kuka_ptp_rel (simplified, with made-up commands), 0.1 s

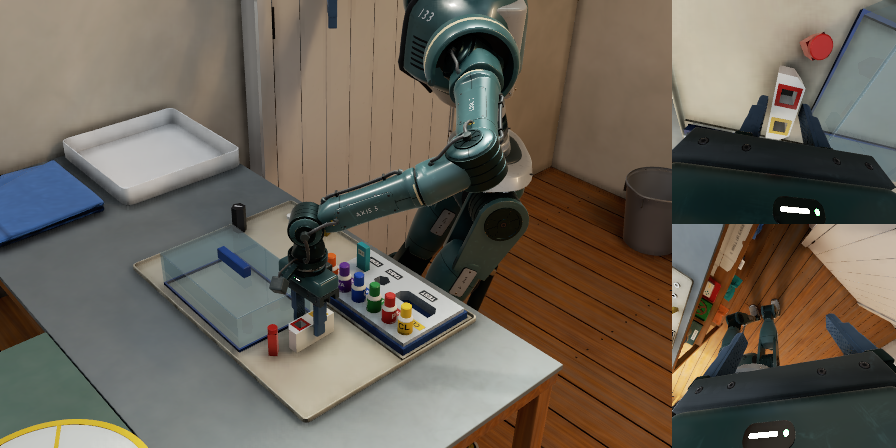R joints -7 118 27 129 123 -87 46, 306 -294 350, 0 0 -100, 0 -100 0, 110. L joints 37 83 -61 89 84 -66 47, 366 527 43, 0 0 -100, 66 -75 0, 44. Torso joints 439. Base. Camera 353 1710 985, -2 -85 -53, -100 3 0

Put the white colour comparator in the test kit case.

L: PTP_REL {A1 0.00, A2 -0.05, A3 -0.02, A4 -0.05, A5 0.02, A6 0.01, A7 -0.02}
L: GRIP(26.9)
